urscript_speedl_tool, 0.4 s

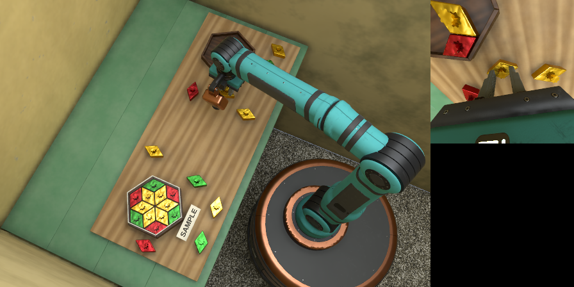R 60 1355 687, 1 100 0, 84 0 -54, 30. Camera 1403, 2 94 34, 100 -2 0

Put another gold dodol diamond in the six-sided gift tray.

speedl(in_tool([0.000, 0.000, 0.000, 0.00, -0.02, 0.00]), a=5)
rq_move(220)
